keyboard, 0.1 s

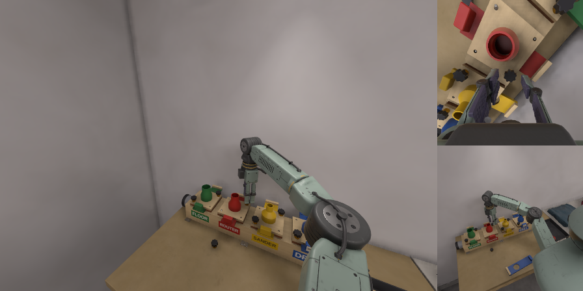R 134 422 580, 0 100 0, -13 0 99, 44. Base. Camera 569, 0 29 96, 100 0 0

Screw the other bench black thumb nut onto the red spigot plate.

> a2 r21 s1
